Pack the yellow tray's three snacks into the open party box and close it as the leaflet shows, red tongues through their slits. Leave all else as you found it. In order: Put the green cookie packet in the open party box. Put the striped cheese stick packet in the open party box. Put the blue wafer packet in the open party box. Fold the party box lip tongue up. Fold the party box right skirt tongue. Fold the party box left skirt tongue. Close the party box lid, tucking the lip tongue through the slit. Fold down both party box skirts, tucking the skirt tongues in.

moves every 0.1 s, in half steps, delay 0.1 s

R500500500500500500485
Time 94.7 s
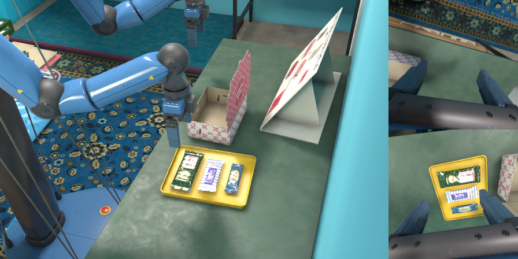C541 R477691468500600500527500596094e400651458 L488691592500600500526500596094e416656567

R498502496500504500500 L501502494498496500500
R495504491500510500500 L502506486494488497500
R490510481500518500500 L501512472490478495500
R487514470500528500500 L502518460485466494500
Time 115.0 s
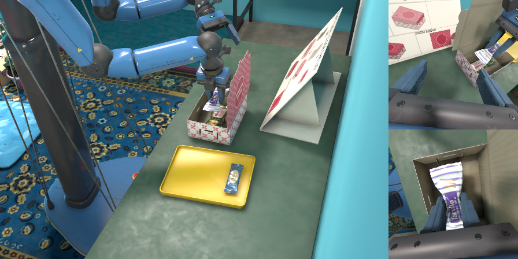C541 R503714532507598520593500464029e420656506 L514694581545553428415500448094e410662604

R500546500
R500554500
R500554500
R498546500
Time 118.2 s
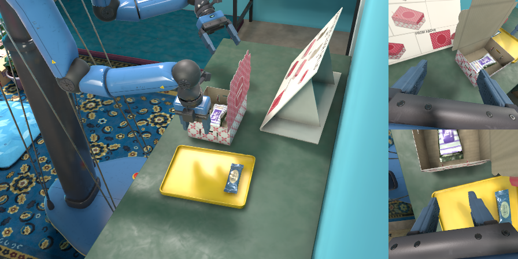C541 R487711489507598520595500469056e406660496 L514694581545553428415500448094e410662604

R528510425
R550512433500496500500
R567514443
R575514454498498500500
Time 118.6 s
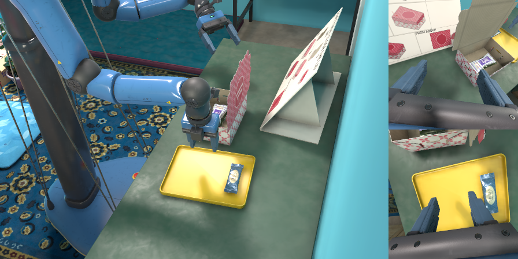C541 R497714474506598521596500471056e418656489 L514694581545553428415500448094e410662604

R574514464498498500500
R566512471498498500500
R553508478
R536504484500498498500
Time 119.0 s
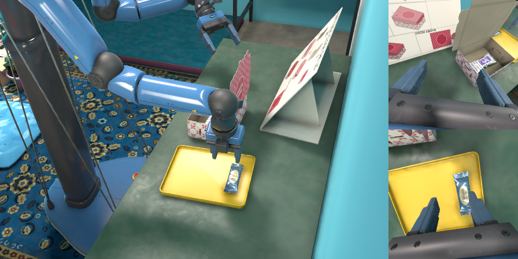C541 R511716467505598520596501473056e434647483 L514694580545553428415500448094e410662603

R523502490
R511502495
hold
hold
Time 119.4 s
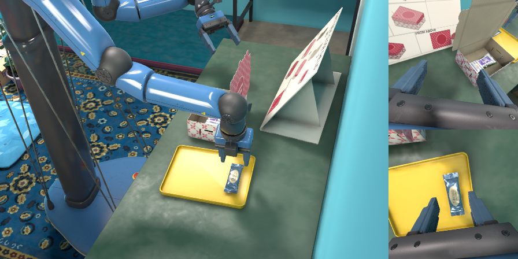C541 R514717465505598520596500474056e437644481 L514694580545553428415500448094e410662604

hold
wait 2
R502500502
hold
hold
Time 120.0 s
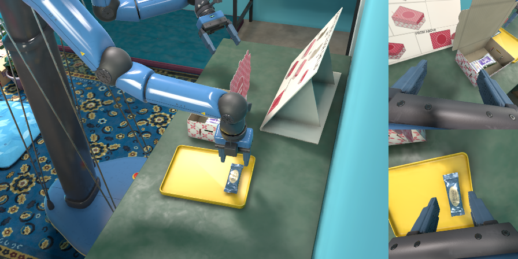C541 R514717466505598520596500473056e438644481 L514694581545553428415500448094e410662604

hold
R498508498500500500497
R498518498
R498532496
R496544496
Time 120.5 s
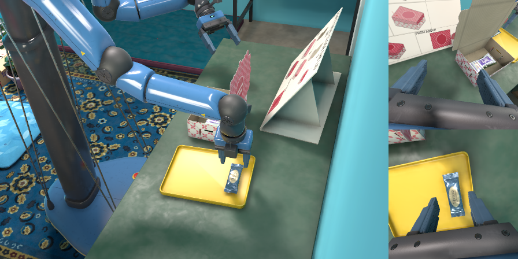C541 R514720465505598520596500473056e439644481 L514694581545553428415500448094e410662604

R498550496
R498550496
R498540498
R498530500
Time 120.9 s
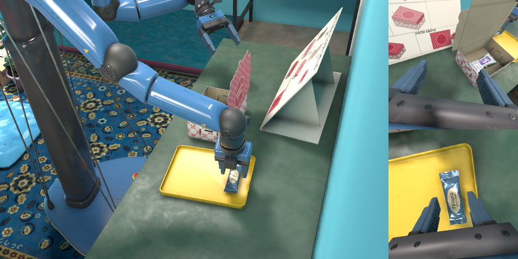C541 R513731464505598520596501474053e443639478 L514694581545553428415500448094e410662603

R500518500
R500510500
R500504500
hold
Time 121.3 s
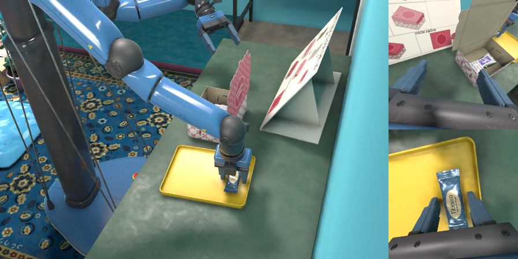C541 R513735464505598520596500473053e446636477 L514694581545553428415500448094e410662603

hold
R500500500498500500468
hold
hold
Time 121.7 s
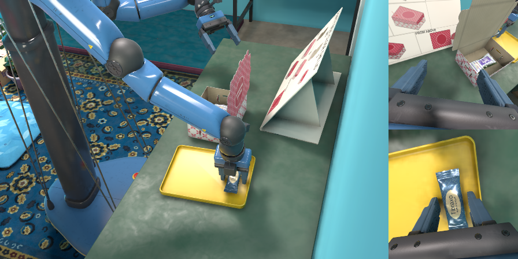C541 R514735464506598519596500473053e446637478 L514694581545553428415500448094e410662604

hold
hold
hold
hold
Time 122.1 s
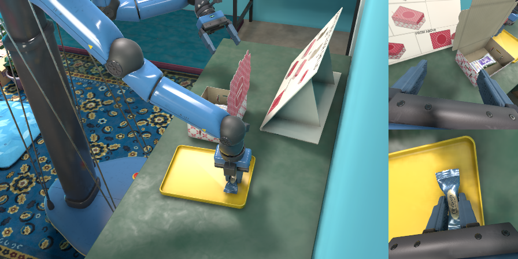C541 R514735464506598519596500473021e446637478 L514694581545553428415500448094e410662604

R500500500502500500497
hold
R500500500500500500500
hold
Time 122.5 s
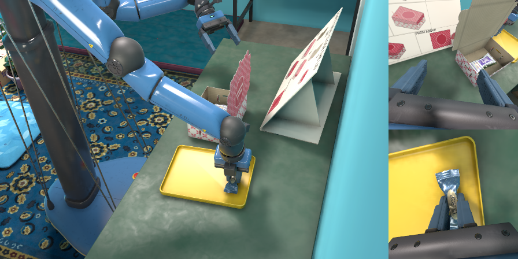C541 R514735464505598520596500473018e446636477 L514694581545553428415500448094e410662604

hold
R500490500
R496480502500500500503
R487470505
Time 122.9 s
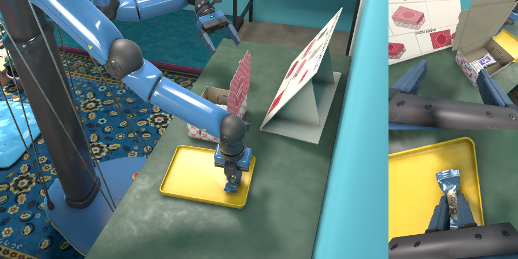C541 R513733465505598520596500474018e443639479 L514694580544553428415500448094e410662604

R479462510500502500500
R466454516
R451450523500502500497
R436450529
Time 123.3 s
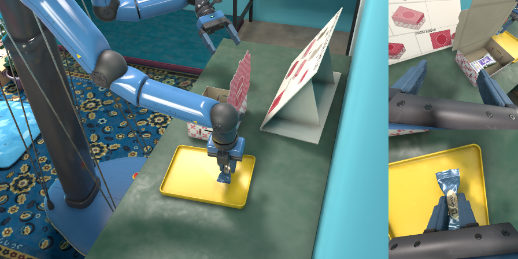C541 R506723468506598520596500472021e429650484 L514694580544553428415500448094e410662604

R426450536500502502496
R425458544500504502509
R432468553502504500500
R449476563502504500500
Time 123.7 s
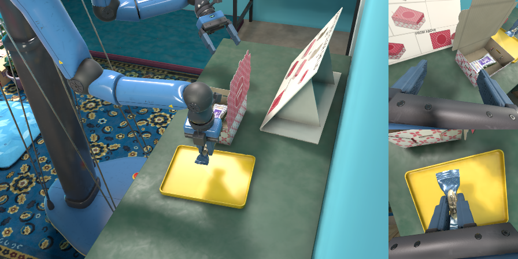C541 R491714477507598519595499470018e411659492 L514694581545553428415500448094e410662604

R468482571
R489488581500502502500
R506492589502504502500
R524496593
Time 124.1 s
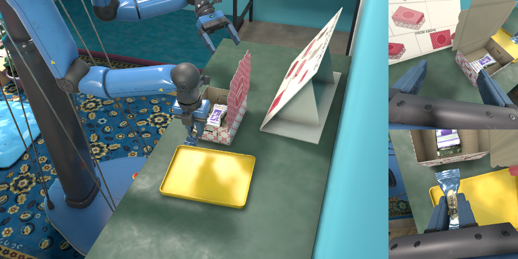C541 R488711495506598519595500467020e405660497 L514694581545553428415500448094e410662604

R536498596500502500500
R542500599500502500500
R540502597502502500500
R537502586502502498500
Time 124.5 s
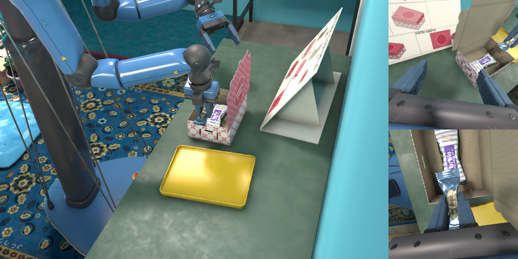C541 R496711516506598519594500466020e413659502 L514694581545553428415500448094e410662603

R532502574
R526502557
R519502544
R513502530
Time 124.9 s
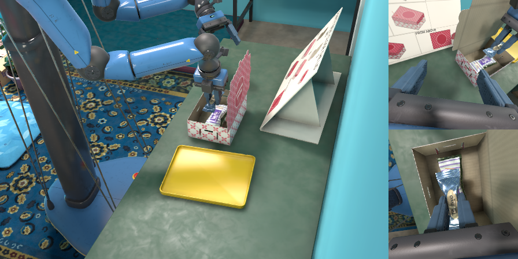C541 R502712530507598519594500466020e419656506 L514694581545553428415500448094e410662604

R510502519500502500500
hold
hold
hold
